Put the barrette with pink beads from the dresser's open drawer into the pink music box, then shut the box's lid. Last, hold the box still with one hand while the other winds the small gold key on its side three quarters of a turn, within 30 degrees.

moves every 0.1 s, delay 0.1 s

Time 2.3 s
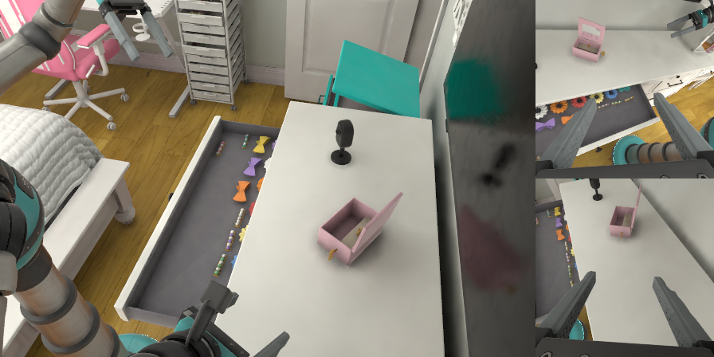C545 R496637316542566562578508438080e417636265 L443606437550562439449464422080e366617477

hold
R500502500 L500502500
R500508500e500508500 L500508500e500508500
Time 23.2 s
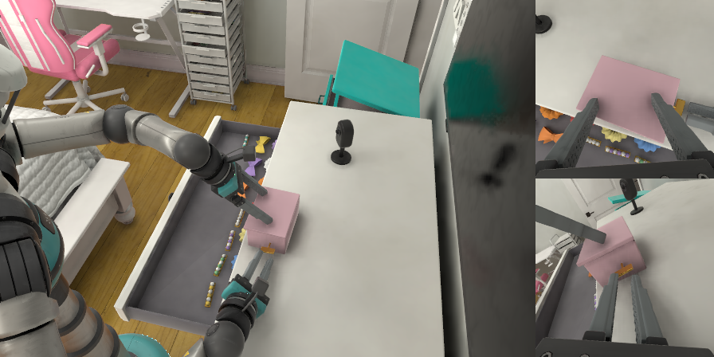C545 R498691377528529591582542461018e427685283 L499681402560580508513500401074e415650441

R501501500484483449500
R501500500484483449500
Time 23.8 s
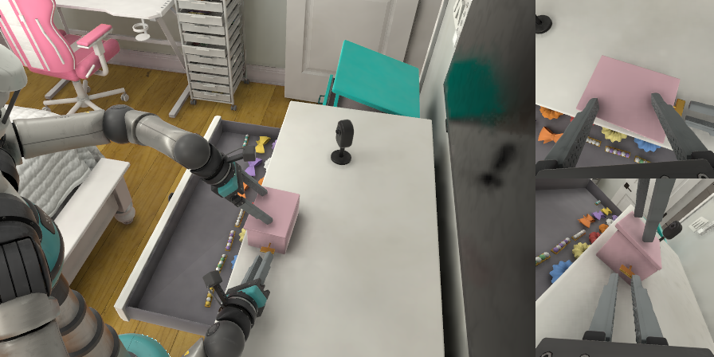C545 R498691377528530591574433499018e427688285 L499681402560580508513500401074e415650441

R501500500485484451500
R501501500488487460500
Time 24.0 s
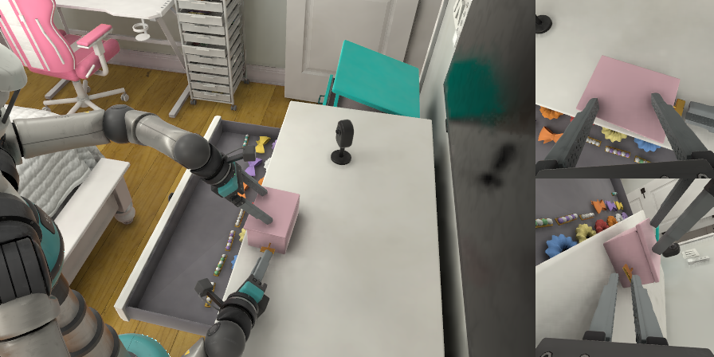C545 R498691377528529591535408519018e426690287 L499681402560580508513500401074e415650441

R501501501491490471500
R502501502495495485500
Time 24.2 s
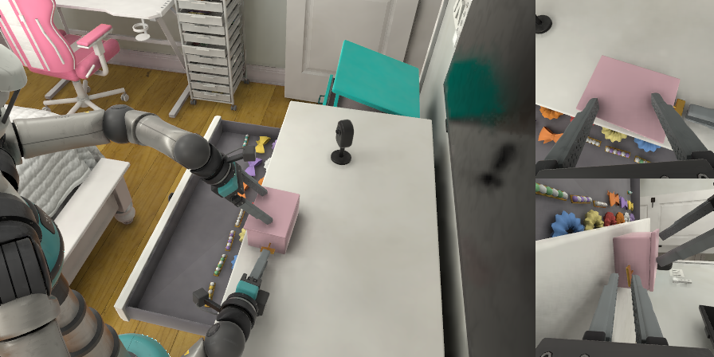C545 R498691377528529591516405525018e426690287 L499681402560580508513500401074e415650441

R503500504498498495500
R504500508
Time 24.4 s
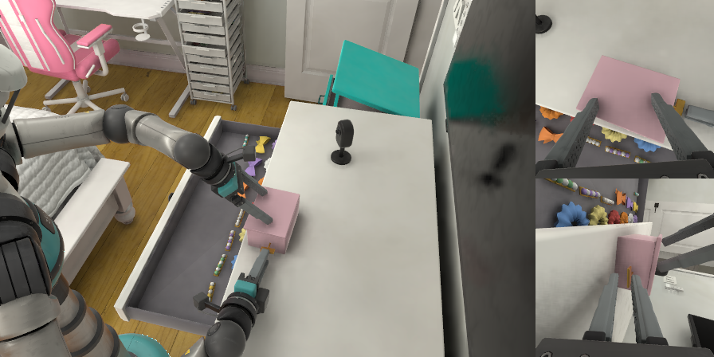C545 R498691377528529591507404528018e426690288 L499681402560580508513500401074e415650441

R504501511500500500496
R503501510
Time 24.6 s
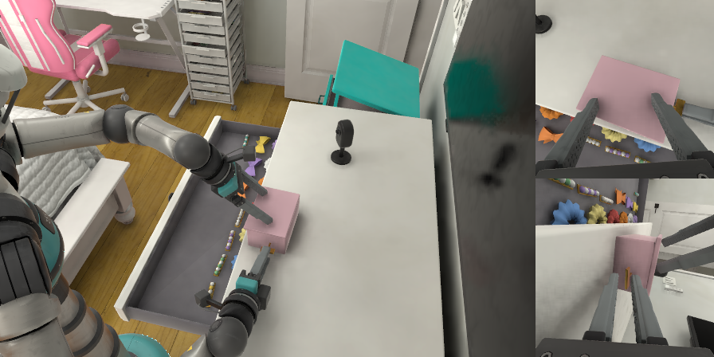C545 R499691379528529592507404528018e428690288 L499681402560580508513500401074e415650441

R503500507500500500496
R502501503500500500496
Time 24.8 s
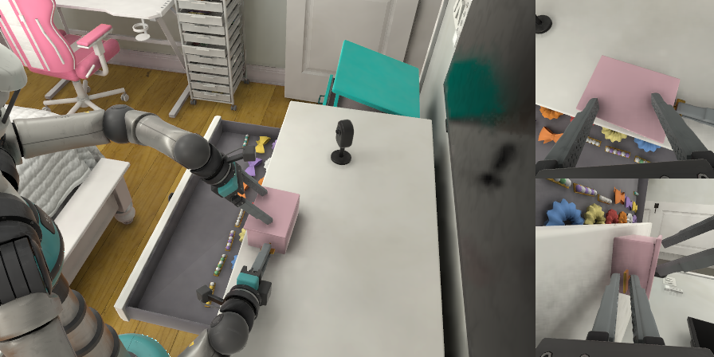C545 R499691381528529592507404528013e429690290 L499681402560580508513500401074e415650441

hold
R501501500500500501497
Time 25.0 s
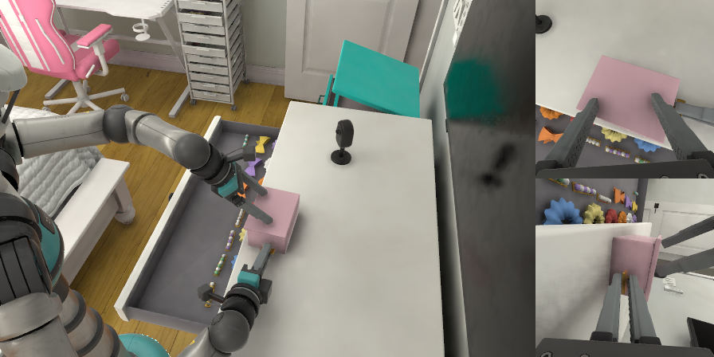C545 R500691382528529592506404528009e429690290 L499681402560580508513500401074e415650441

hold
hold
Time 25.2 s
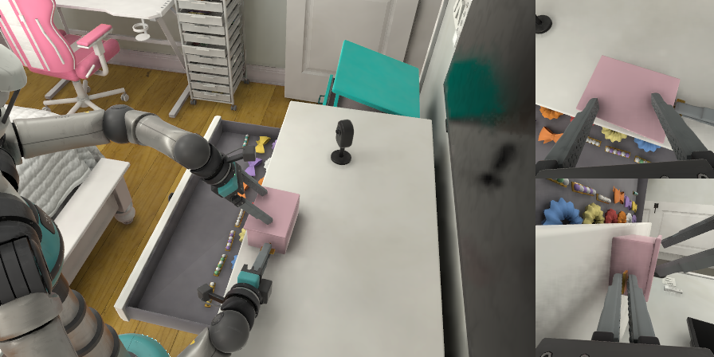C545 R500690382528529592506404528008e429690290 L499681402560580508513500401074e415650441

hold
hold
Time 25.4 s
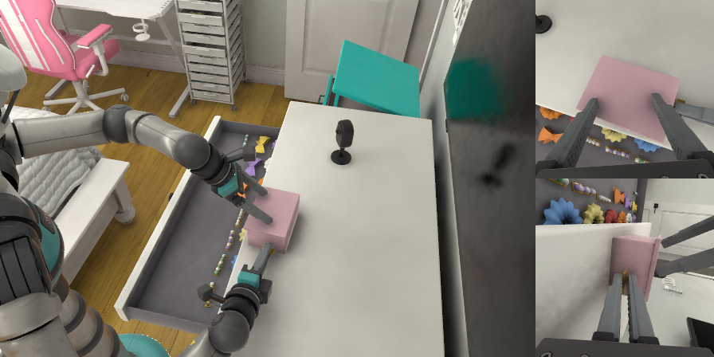C545 R500690382528529592506404528007e429691290 L499681402560580508513500401074e415650441

hold
R502502500
